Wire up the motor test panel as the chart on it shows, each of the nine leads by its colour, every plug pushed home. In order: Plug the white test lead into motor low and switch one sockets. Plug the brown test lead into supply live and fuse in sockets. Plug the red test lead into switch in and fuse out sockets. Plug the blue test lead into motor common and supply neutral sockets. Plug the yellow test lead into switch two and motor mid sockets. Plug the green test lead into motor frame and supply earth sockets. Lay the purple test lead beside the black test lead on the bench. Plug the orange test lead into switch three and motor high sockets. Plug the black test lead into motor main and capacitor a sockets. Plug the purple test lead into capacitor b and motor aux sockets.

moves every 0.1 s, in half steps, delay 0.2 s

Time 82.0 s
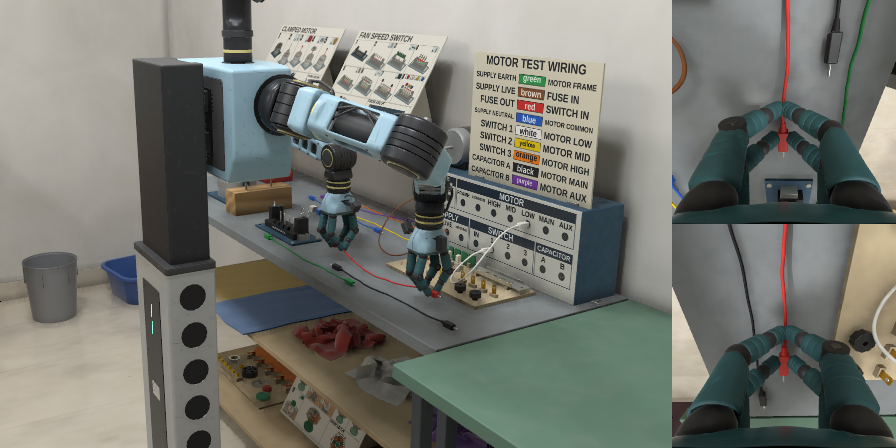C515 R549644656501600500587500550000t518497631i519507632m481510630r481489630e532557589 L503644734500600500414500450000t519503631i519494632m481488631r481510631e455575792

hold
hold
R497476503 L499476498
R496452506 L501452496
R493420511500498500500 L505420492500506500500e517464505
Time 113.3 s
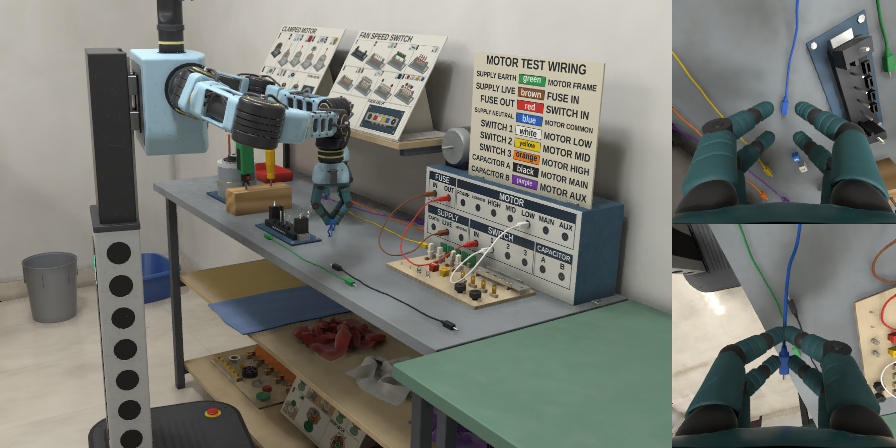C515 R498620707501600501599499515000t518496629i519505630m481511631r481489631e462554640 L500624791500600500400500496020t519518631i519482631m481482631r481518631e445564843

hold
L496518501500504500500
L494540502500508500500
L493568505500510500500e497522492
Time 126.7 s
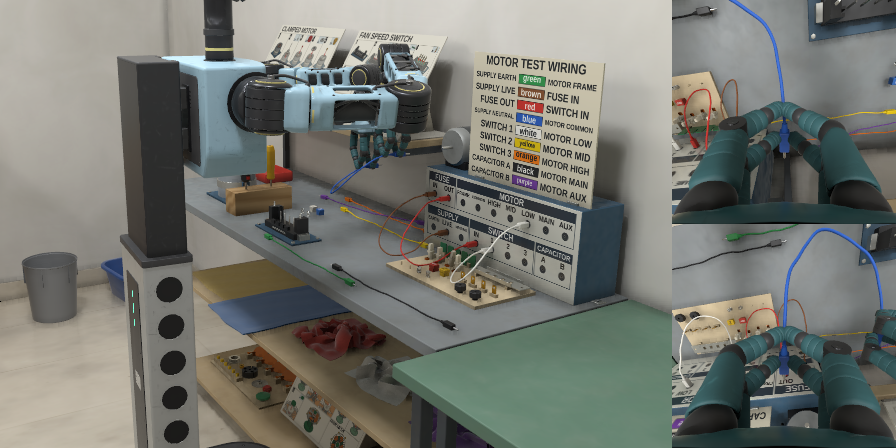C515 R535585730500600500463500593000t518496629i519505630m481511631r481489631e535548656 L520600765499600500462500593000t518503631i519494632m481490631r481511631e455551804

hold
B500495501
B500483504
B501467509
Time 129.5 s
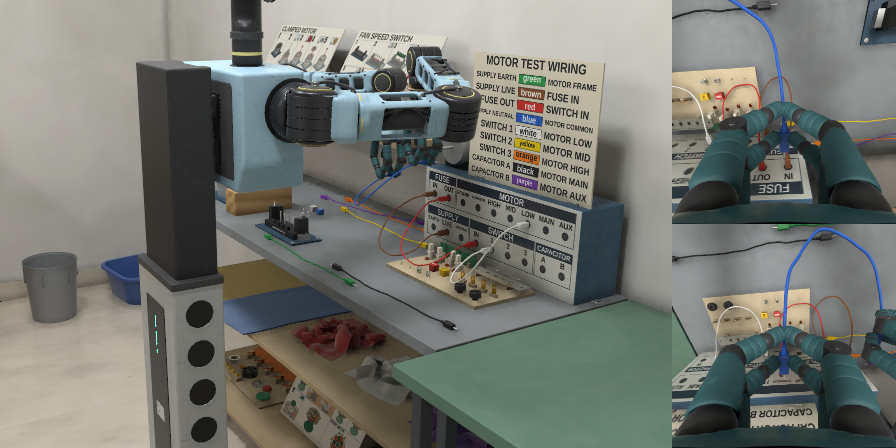C515 R550585705500600500456500590000t518496629i519505630m481511631r481489631e555548631 L533600739499600500456500590000t518503631i519494632m481490631r481511631e465551773

B500490503
B500490503
B500489503
B501489503
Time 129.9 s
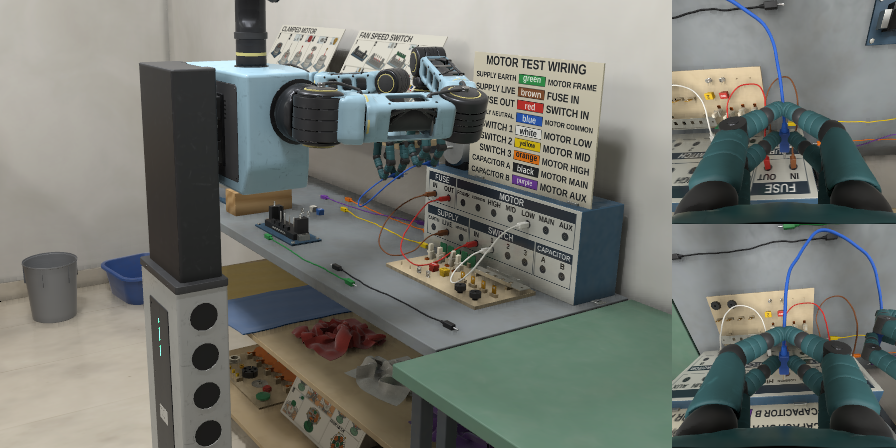C515 R551585703500600500455500590000t518496629i519505630m481511631r481489631e558548629 L534600736499600500455500589000t518503631i519494632m481490631r481511631e466551770

B501489503
B500488503
B500488503
B500488503
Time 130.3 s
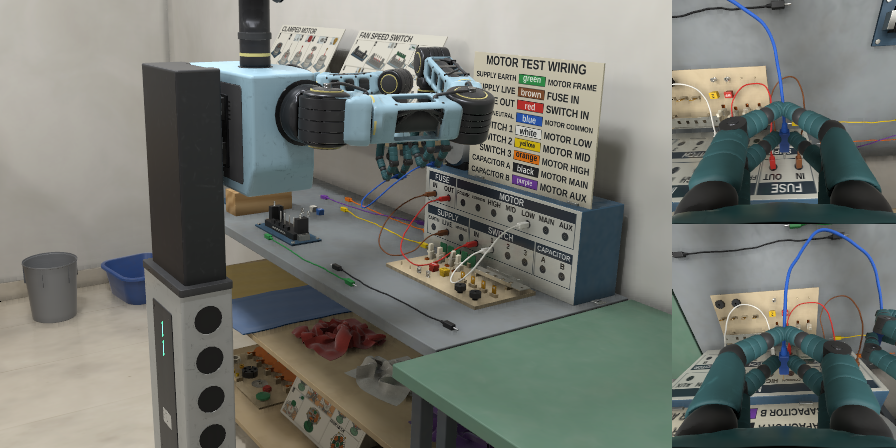C515 R553585700500600500455500589000t518496629i519505630m481511631r481489631e560548626 L536600733499600500454500589000t518503631i519494632m481490631r481511631e468551766

B500489503
B500489503
B501489503
B501488503
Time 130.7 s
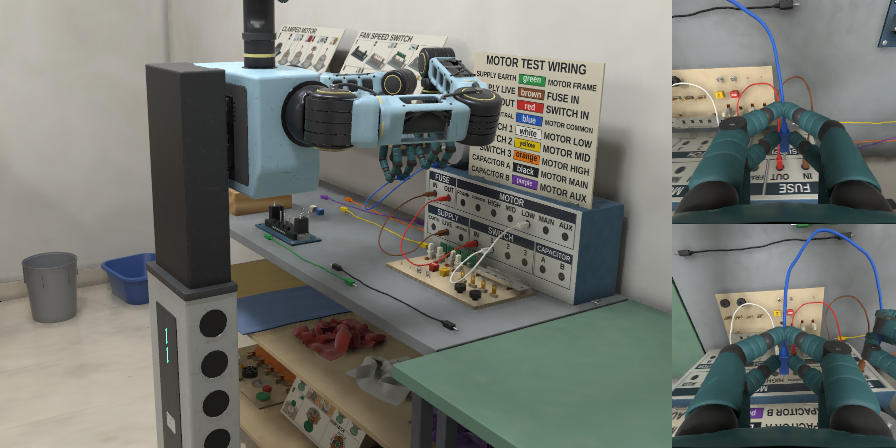C515 R555585696500600500454500589000t518496629i519505630m481511631r481489631e563548623 L538600729499600500453500589000t518503631i519494632m481490631r481511631e469551762

B500488503
B500489503
B500489503
B500489503
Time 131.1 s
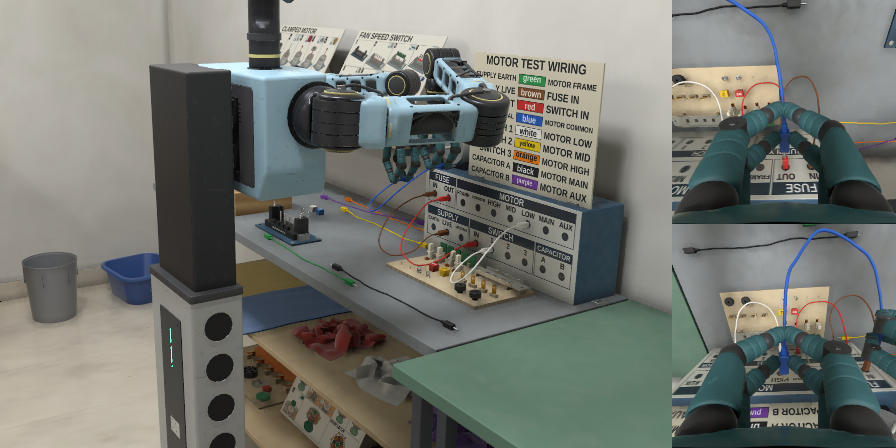C515 R558586694500600500453500588000t518496629i519505630m481511631r481489631e566548620 L540600726499600500453500588000t518503631i519494632m481490631r481511631e471551758

B500489503
B500490503
B501490503
B501491503
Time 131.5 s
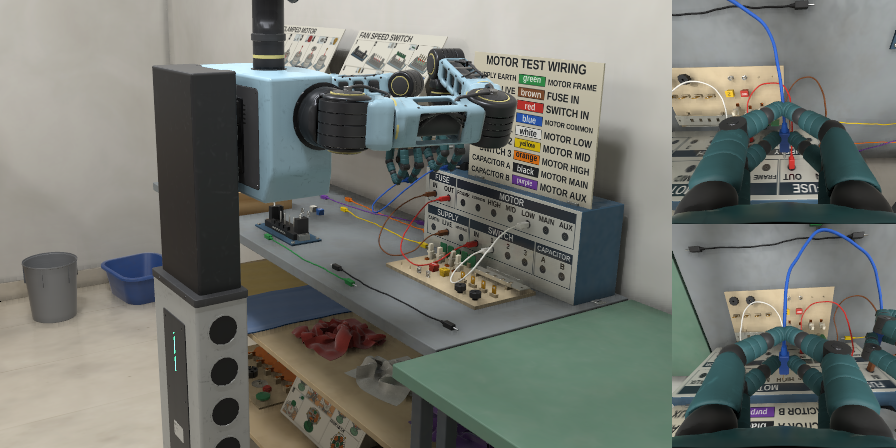C515 R560585690500600500452500588000t518496629i519505630m481511631r481489631e568548617 L541600723499600500452500588000t518503631i519494632m481490631r481511631e472551755

B500491503
B500492502
B500492502
B500492502
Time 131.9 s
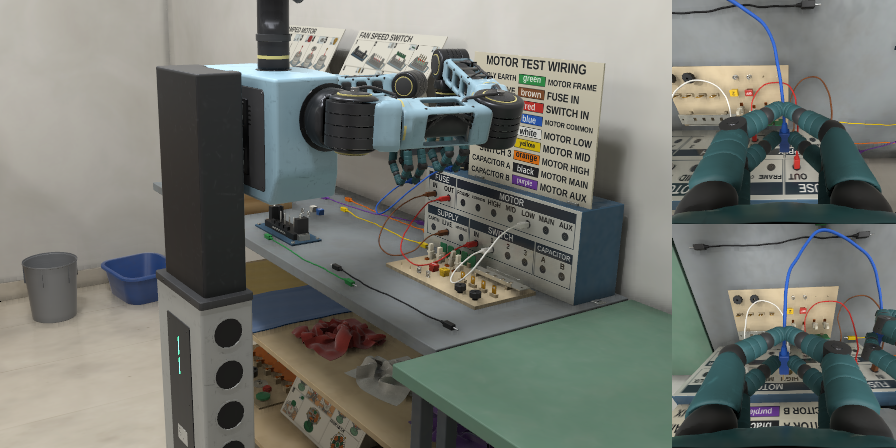C515 R562586688500600500452500588000t518496629i519505630m481511631r481489631e571548615 L543600721499600500451500587000t518503631i519494632m481490631r481511631e473551752

B500492502
B500493502
B500494502
B500495501
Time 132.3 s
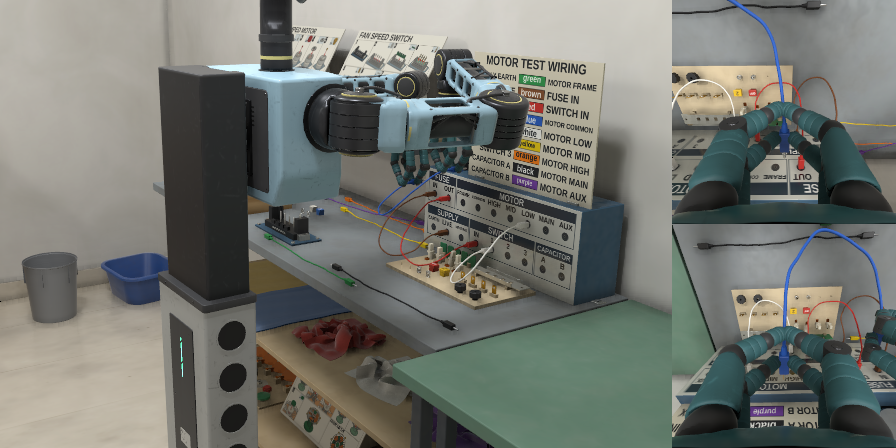C515 R563585686500600500451500587000t518496629i519505630m481511631r481489631e573548612 L544600718499600500451500587000t518503631i519494632m481490631r481511631e475551749

B500496501
B500496501
B500496501
B501497501
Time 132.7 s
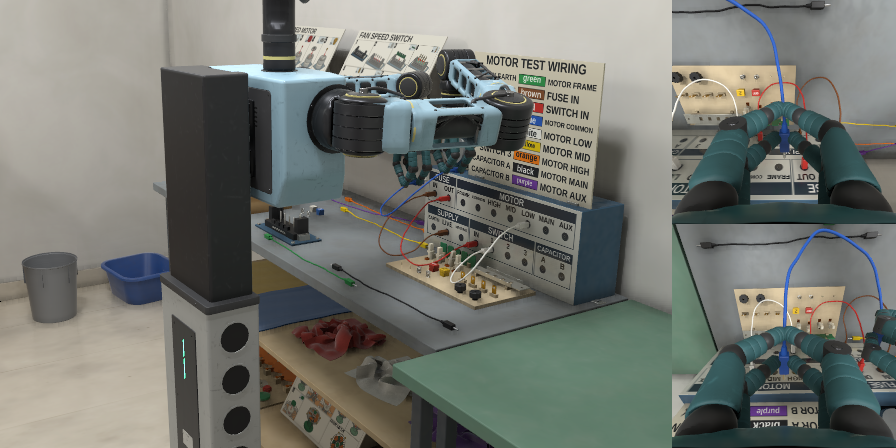C515 R564585685500600500451500587000t518496629i519505630m481511631r481489631e574548611 L545600717499600500450500587000t518503631i519494632m481490631r481511631e475551747

B500498501
hold
B500499500
B501498500
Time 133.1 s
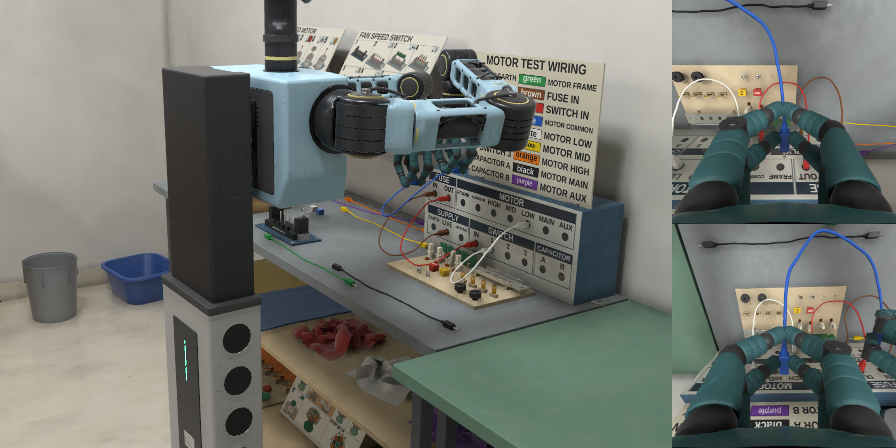C515 R565585684500600500450500587000t518496629i519505630m481511631r481489631e575548610 L546600716499600500450500587000t518503631i519494632m481490631r481511631e476551746

B500496501
B500495502
hold
hold
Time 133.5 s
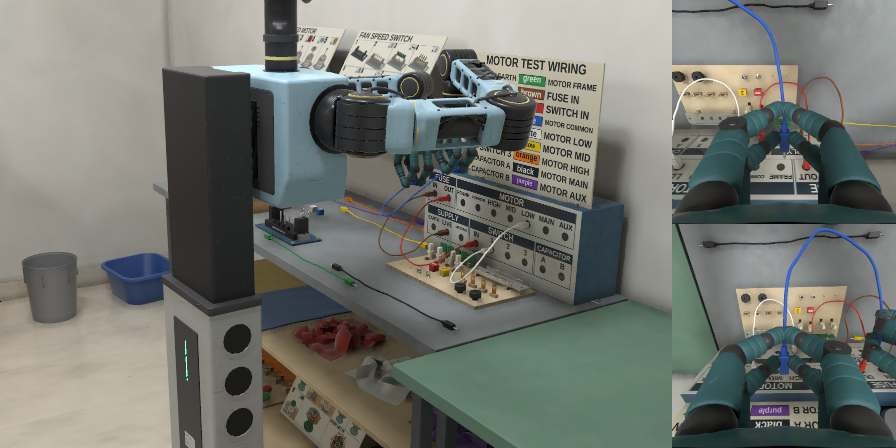C515 R565585684500600500450500587000t518496629i519505630m481511631r481489631e575548610 L546600716499600500450500587000t518503631i519494632m481490631r481511631e476551745

hold
hold
hold
hold
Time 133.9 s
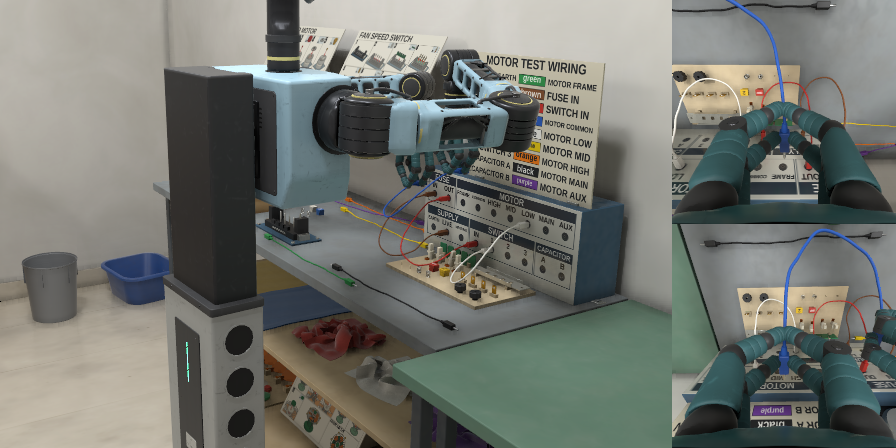C515 R565585683500600500450500587000t518496629i519505630m481511631r481489631e576548609 L546600715499600500450500586000t518503631i519494632m481490631r481511631e476551745

hold
hold
hold
hold
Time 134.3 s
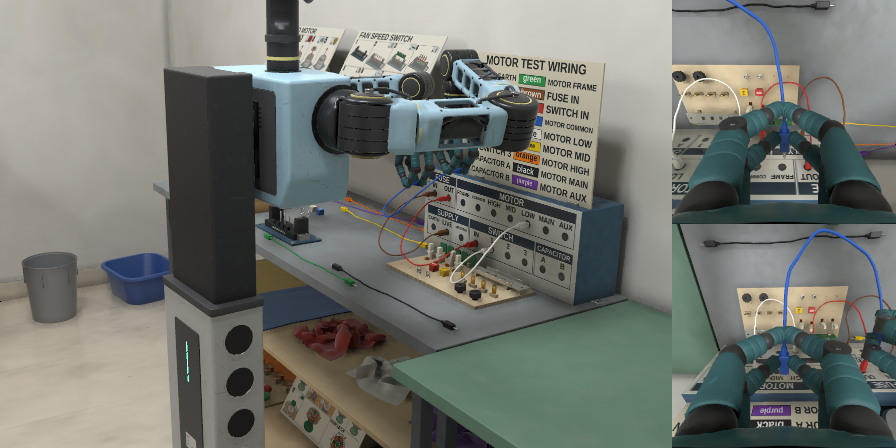C515 R565585683500600500450500587000t518496629i519505630m481511631r481489631e576548609 L546600715499600500450500586000t518503631i519494632m481490631r481511631e476551745

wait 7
L499502498
L508520504
R499498498e502492499 L518544508
R501498497e501486497 L533576516
R503498497e501480497 L546600522
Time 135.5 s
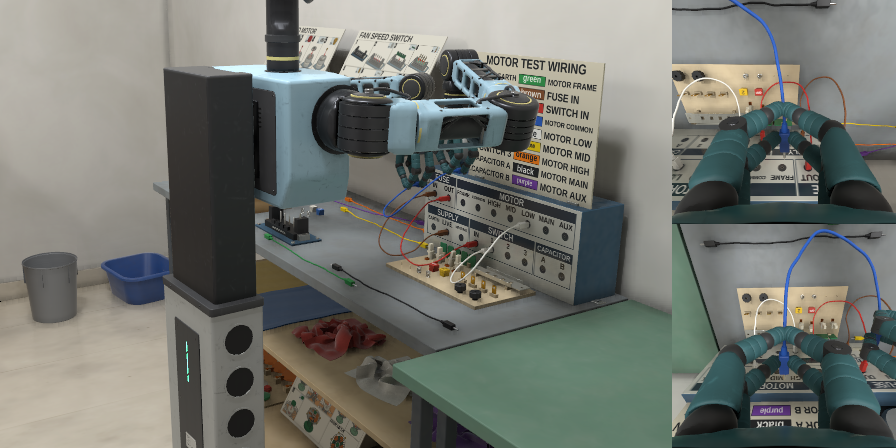C515 R565585683500600500450500587000t518496629i519505630m481511631r481489631e576548609 L547602716499600500450500586000t518503631i519494632m481490631r481511631e476552745

R503498497 L554616525501502497500
R503498497 L556622526
R503498497 L554612527
L550600527
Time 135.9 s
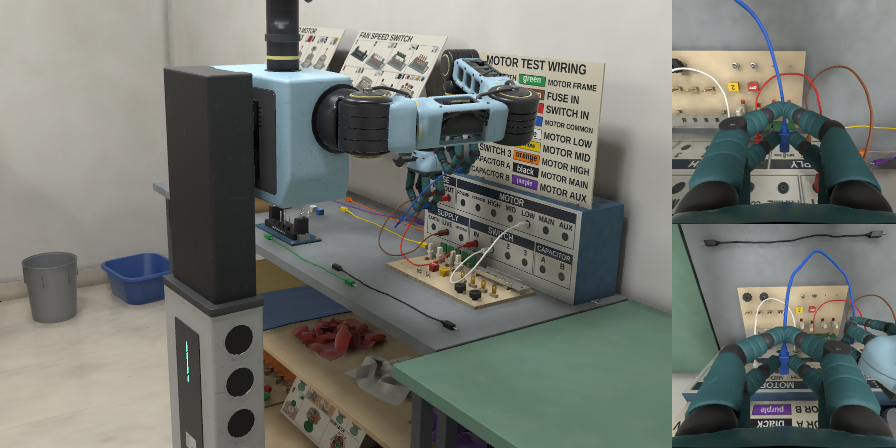C515 R566585683500600500450500587000t518496629i519505630m481511631r481489631e576546609 L555618719499600499450500587000t518503631i519494632m481490631r481511631e481557741

L543578525
L537560521
L527540516
L519526510
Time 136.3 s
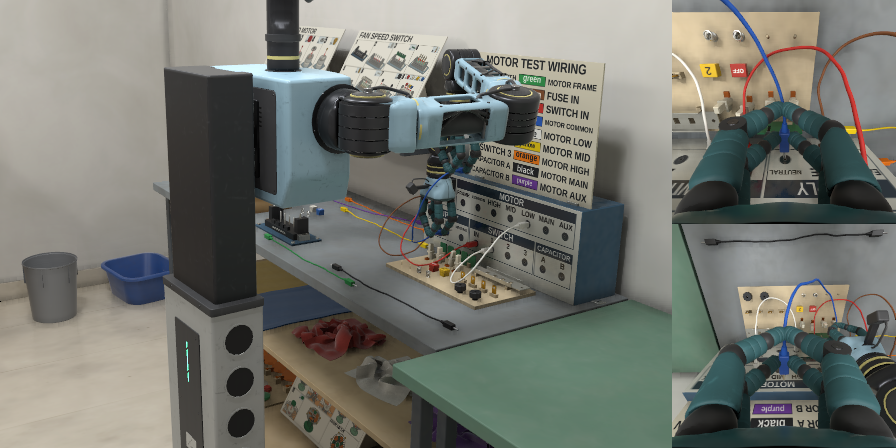C515 R566585683500600500450500587000t518496629i519505630m481511631r481489631e576546608 L563634724499600499450500587000t518503631i519494632m481490631r481511631e488564735

L511512507
hold
L500500500
hold
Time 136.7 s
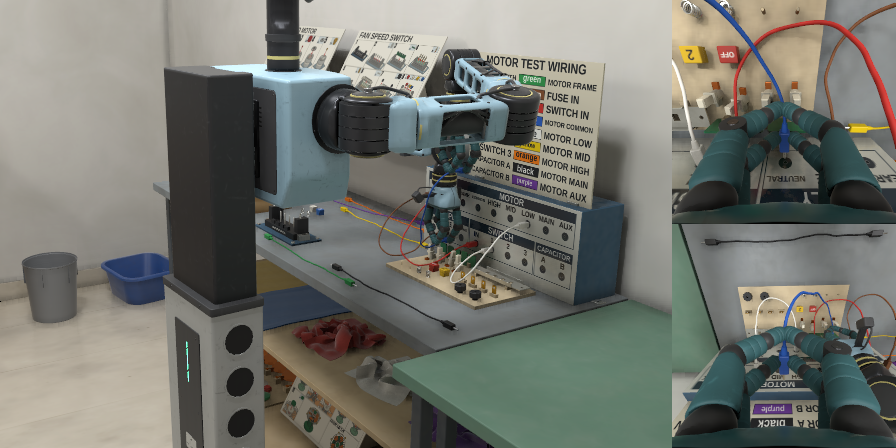C515 R566585683500600500450500587000t518496629i519505630m481511631r481489631e576546608 L567639726500600500451500587000t518503631i519494632m481490631r481511631e492567730

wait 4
L500500500
L501502502
L504504505
L506502506
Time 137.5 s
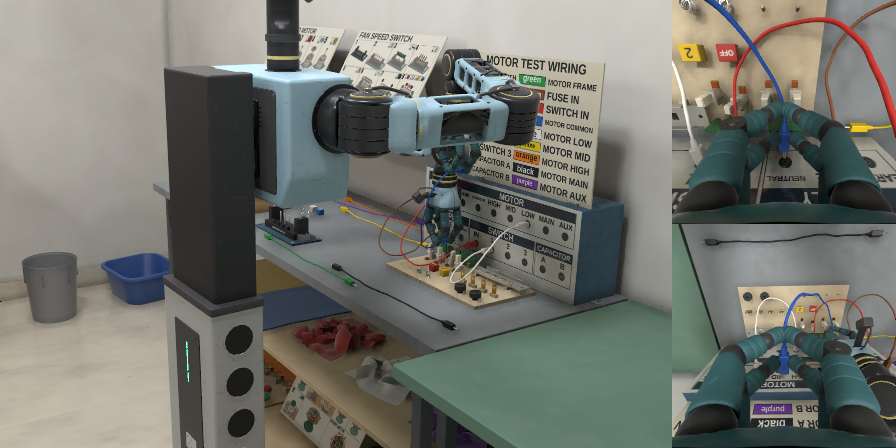C515 R566585683500600500450500587000t518496629i519505630m481511631r481489631e576546608 L567639726500600500451500587000t518503631i519494632m481490631r481511631e492567730

L510500505
L510498505
L508496504
L505494502
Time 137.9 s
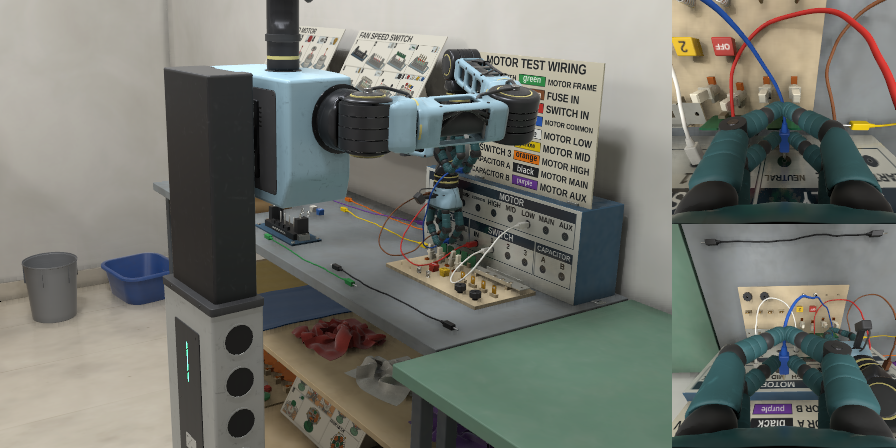C515 R566585683500600500450500587000t518496629i519505630m481511631r481489631e576546608 L568639727500600500451500587000t518503631i519494632m481490631r481511631e493567729

L503494503
L503496503
hold
L503498501
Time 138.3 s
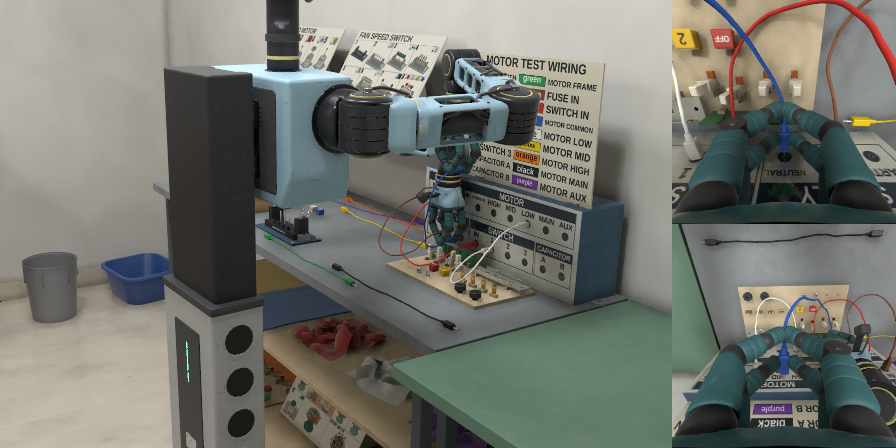C515 R566585683500600500450500587000t518496629i519505630m481511631r481489631e576546608 L569639728500600500451500587000t518503631i519494632m481490631r481512631e494567728

hold
hold
hold
L505500502
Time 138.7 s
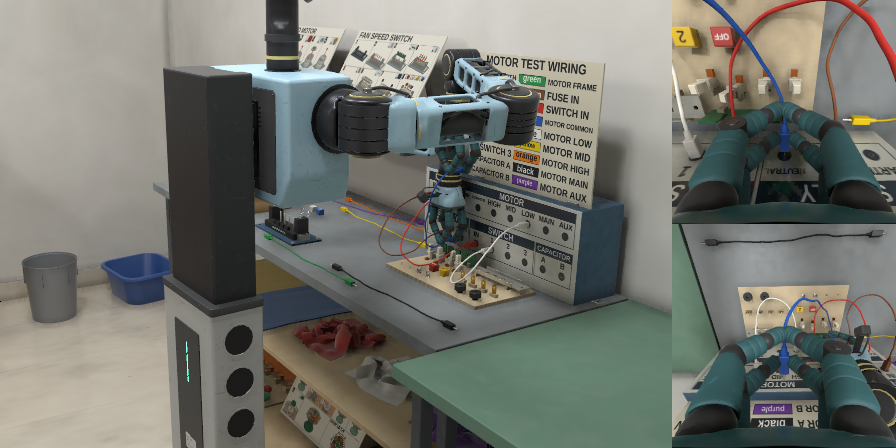C515 R566585683500600500450500587000t518496629i519505630m481511631r481489631e576546608 L570639728500600500450500587000t518503631i519494632m481490631r481511631e495567727

L511500507
L518500508
L519500510
hold
L514500510
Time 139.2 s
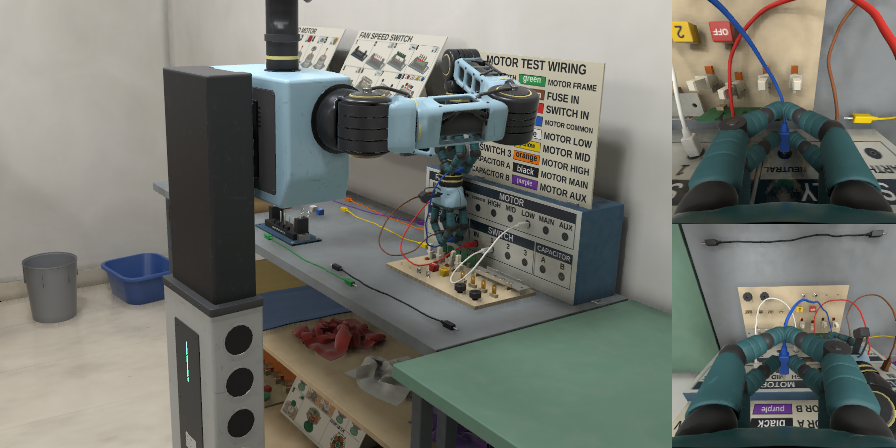C515 R566585683500600500450500587000t518496629i519505630m481511631r481489631e576546609 L571639728499600500450500587000t518503631i519494632m481490631r481511631e496567725

hold
hold
R502500499
hold
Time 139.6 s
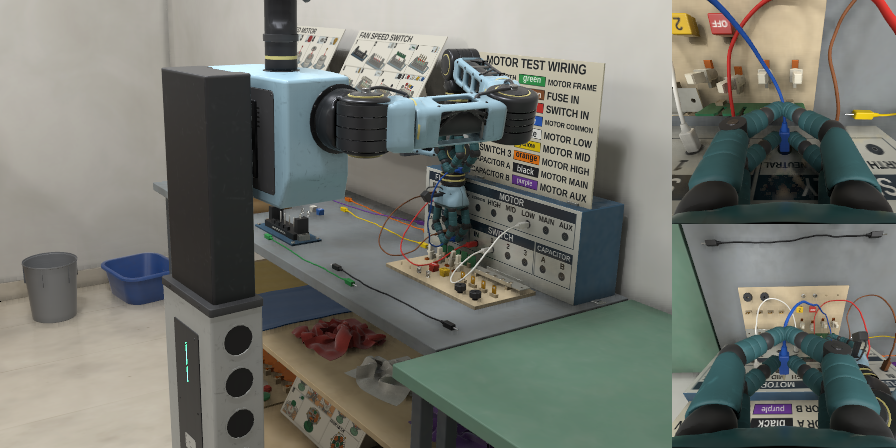C515 R566585682500600500450500587000t518496629i519505630m481511631r481489631e576546609 L572639729499600500450500587000t518503631i519494632m481490631r481512631e498567723

L505500502t500477485i500535473m500534476r500466477
L500500500t500491493i500519487m500519489r500480489
L497500499t500508499i500497497m500499498r500499498
Lt500514500i500488499m500492500r500506500
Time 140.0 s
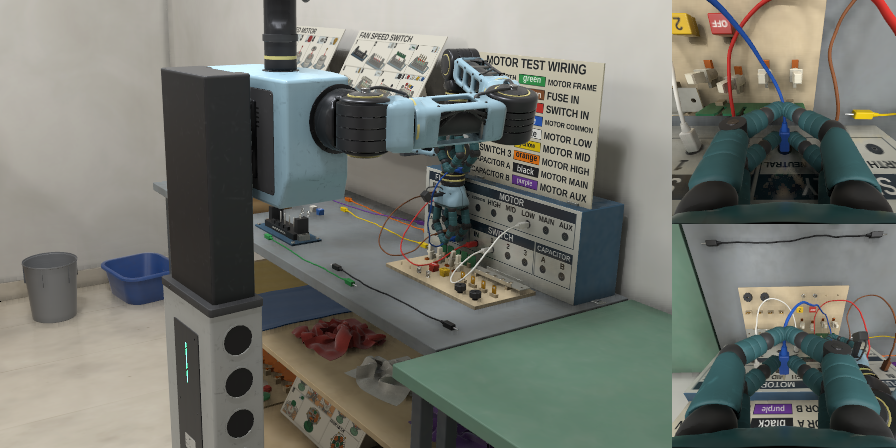C515 R566585682500600500450500587000t518496629i519505630m481511631r481489631e576546609 L572639729500600500450500587000t518503631i519494632m481490631r481512631e498567722

L495494498t500515502i500488501m500491501r500507501
L487484492t500509501m500492501r500506501
L471468485t500502501m500497501r500503501
R494498500 L457450481t500499500r500501500e463476552
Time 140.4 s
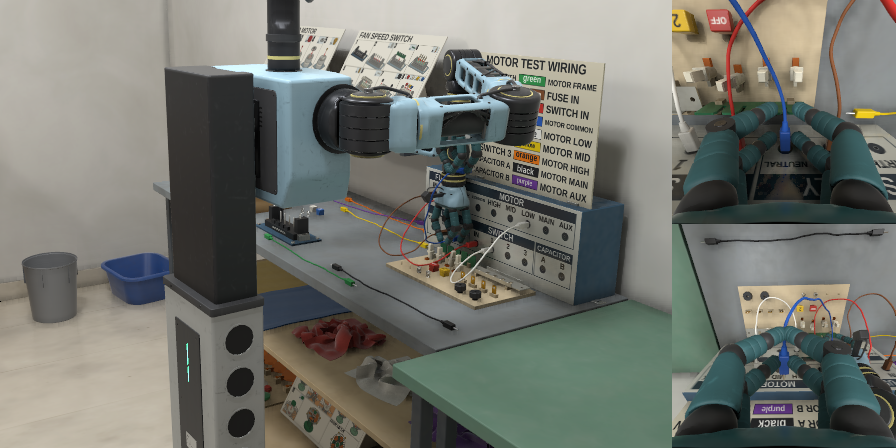C515 R567585683500600500450500587000t518496629i519505630m481511631r481489631e576546608 L572639729500600500451500587017t518518631i519485631m481483631r481517631e497567724

R492502513 L441432485m500501500r500499500e448470563
R488506536 L425418493e436462570
R481514566502500499500 L409404507
R471522598503500501500 L395394521
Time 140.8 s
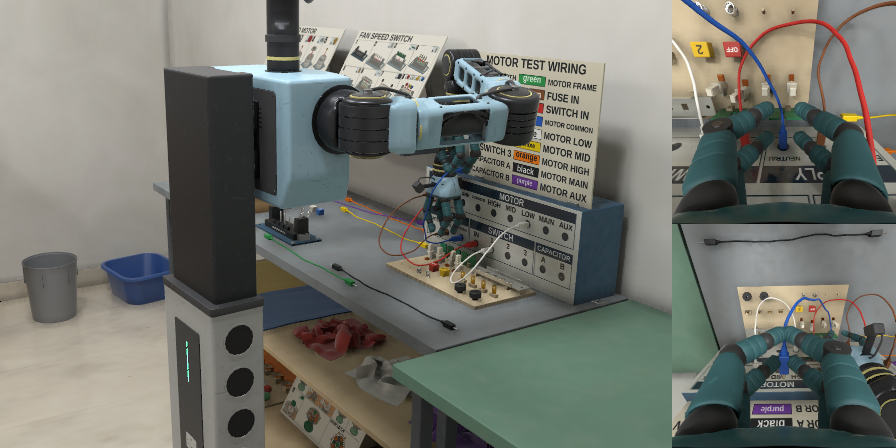C515 R566585684500600500450500587000t518496629i519505630m481511631r481489631e576546609 L566631727501600501451500587019t518518631i519482631m481481631r481519631e491564732

R473536608510500503500 L388388532
R485552599520498508500 L388388536
R507570572533498514500e493544509 L399402532
R531584540546498522500e520564461 L422420524
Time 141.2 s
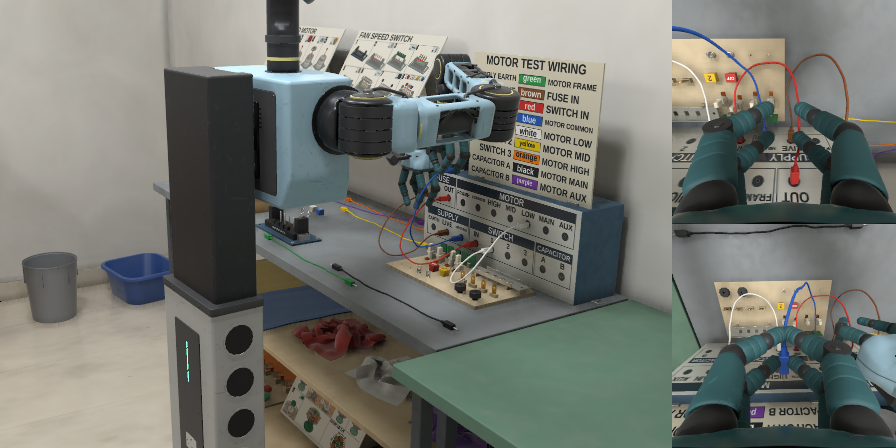C515 R562590699498600501450498587000t518496629i519505630m481511631r481489631e570547621 L549614730502600501451500587019t518518631i519482631m481482631r481517631e476557745

R547592519549498525500 L450444514
R553592513547498524500 L472470506
R548582517536500517500 L488486502499498503500
R541568526523500511500
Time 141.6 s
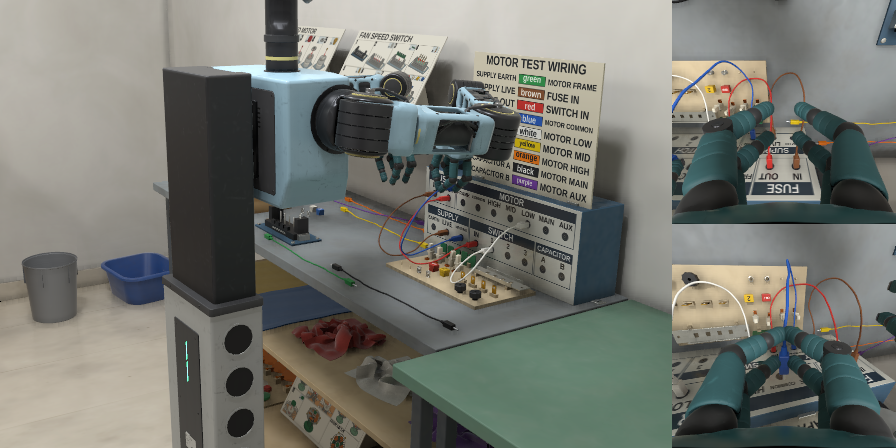C515 R566603707486596523451473583000t518496629i519505630m481511631r481489631e571555619 L537601734501600501451500587019t518518631i519482631m481482631r481517631e462552750

R529550528
R521536524507500502500
R512520517
hold
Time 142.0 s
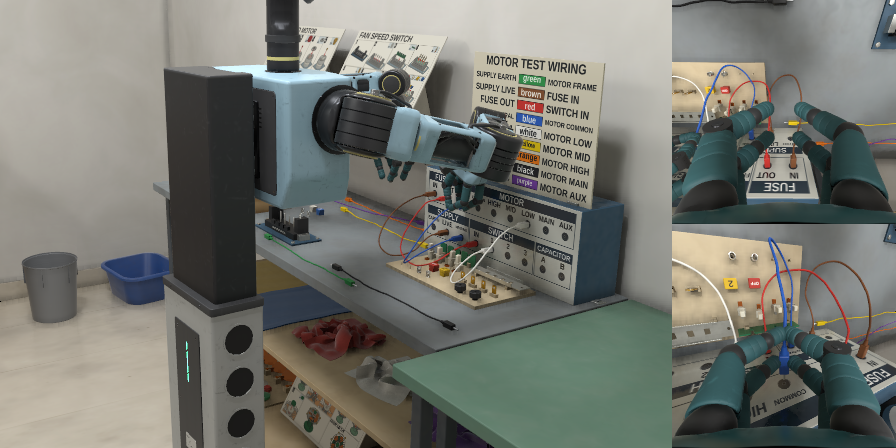C515 R573614712480592534453460578000t518496629i519505630m481511631r481489631e571564616 L536600735500600500450500586019t518518631i519482631m481482631r481517631e461551750

R503502501
R501500497
hold
hold
hold
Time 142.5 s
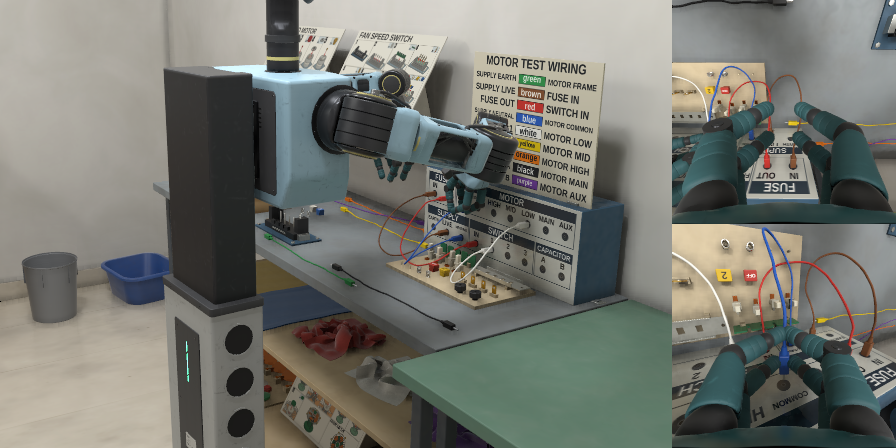C515 R574616714480591536453459578000t518496629i519505630m481511631r481489631e569565619 L536600735500600500450500586019t518518631i519482631m481482631r481517631e461551750

hold
R501498496 L501498496
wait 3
L499498496
hold
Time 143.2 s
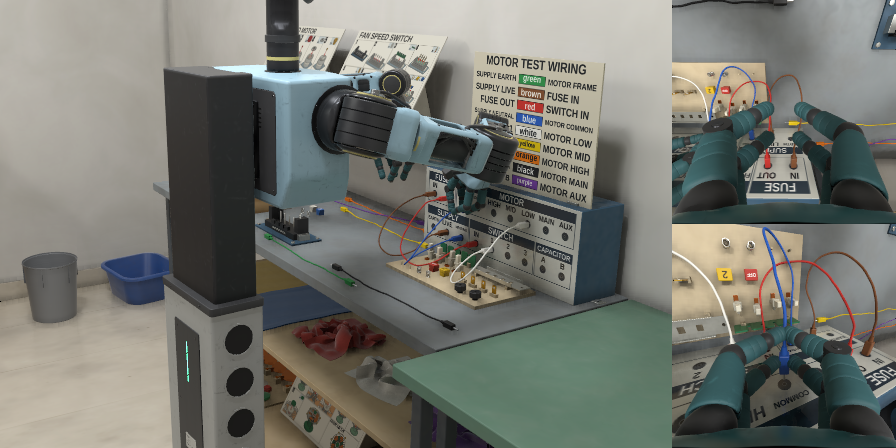C515 R575616713480591536453459578000t518496629i519505630m481511631r481489631e569565618 L536600735500600500450500586019t518518631i519482631m481482631r481517631e461551750

hold
R504498501
R508498505498500501500
R512498509
R513498508
R510498505
R510498503
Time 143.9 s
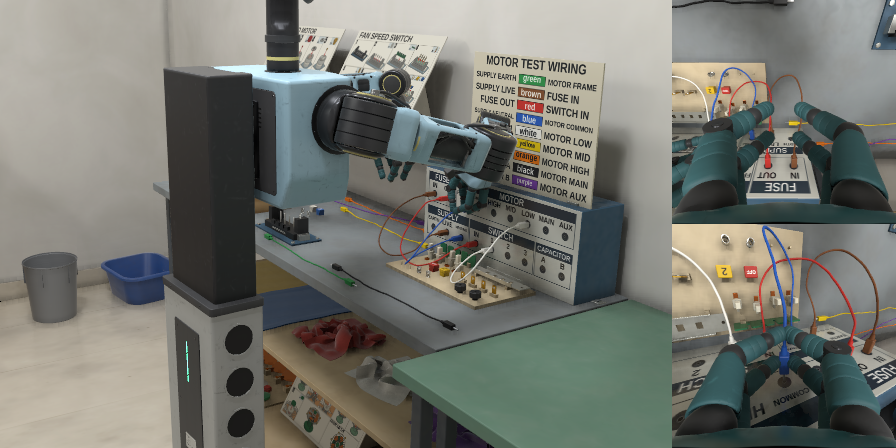C515 R576616714480591535453459578000t518496629i519505630m481511631r481489631e568565620 L536600734500600500450500586019t518518631i519482631m481482631r481517631e461551750

hold
hold
hold
hold
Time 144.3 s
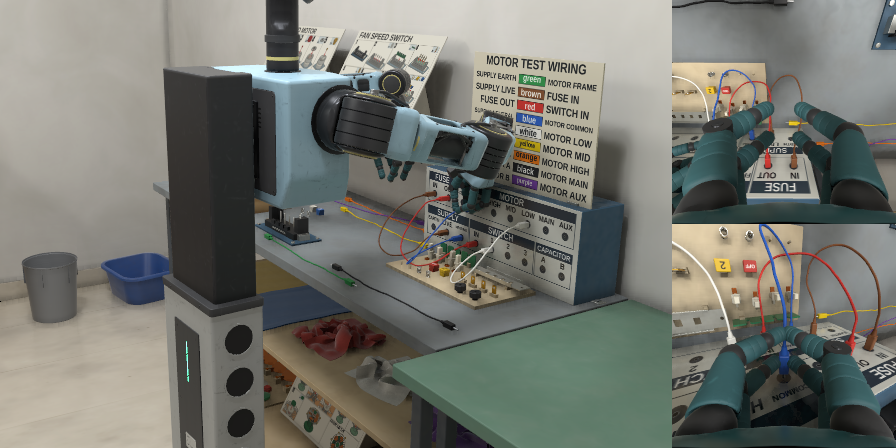C515 R577616715479591535453460578000t518496629i519505630m481511631r481489631e567564622 L536600734500600500450500586019t518518631i519482631m481482631r481517631e461551750

R507500502
R512502504
R518500508
R520500510
R518500508
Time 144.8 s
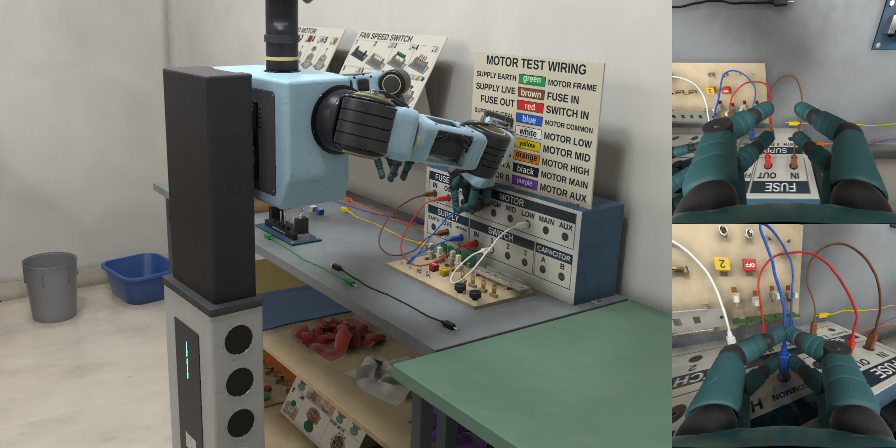C515 R578616716480591535453460578000t518496629i519505630m481511631r481489631e567564623 L536600734500600500450500586019t518518631i519482631m481482631r481517631e461551750

hold
hold
hold
hold
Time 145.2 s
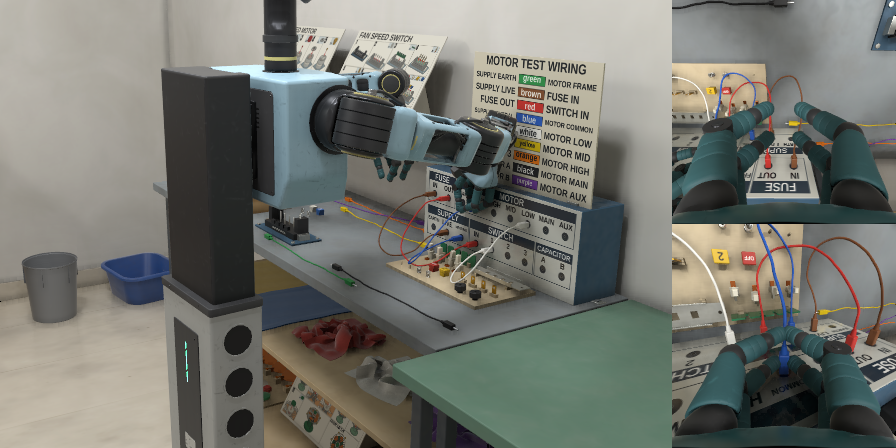C515 R580616717479591535453460578000t518496629i519505630m481510631r481489631e564563626 L536600734500600500450500586019t518518631i519482631m481482631r481517631e461551750

hold
R504500501t500520487i500469477m500465476r500535476
R499498498t500507495i500484490m500480489r500520489
Rt500492500i500505499m500500498r500501498
R499498496t500487502i500512501m500507500r500493500 L500500500500498500500
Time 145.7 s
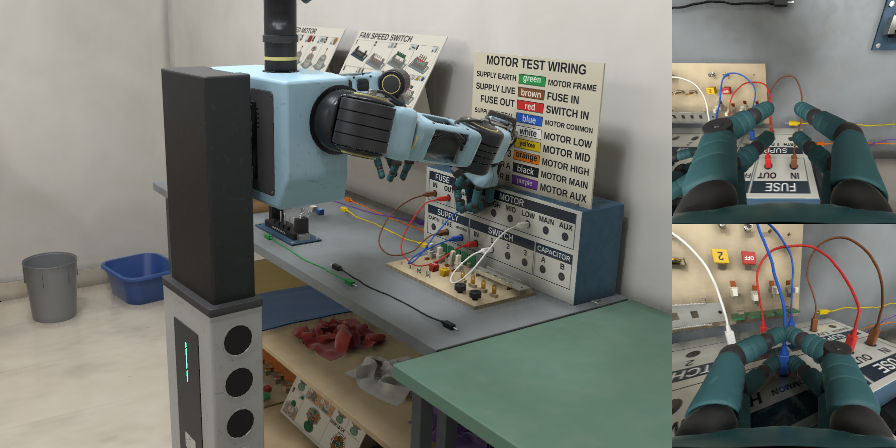C515 R580616717479591535453460578000t518496629i519506630m481511631r481489631e565563626 L536600734500600500450500586019t518518631i519482631m481482631r481517631e461551750

R494490489t500487502i500513501m500508500r500493500 L494504506499486496500
R486480479500500500500t500492502i500509502m500508501r500493501 L488508513497470491500
R476466464t500498501m500503501r500497501 L479516525493448486500
R470456447498502501500e537490442 L474520533489432481500
